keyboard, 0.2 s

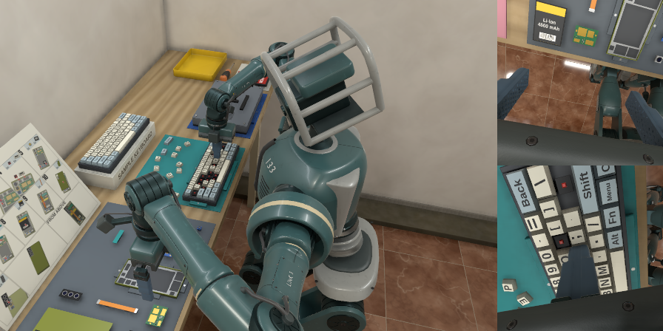R -70 845 1079, -1 100 0, 97 1 -23, 0. L -148 684 495, 0 100 0, 22 0 98, 110. Base. Camera 887, 3 64 77, 100 -4 0

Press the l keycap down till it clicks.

R> a5 r11 w1 z24
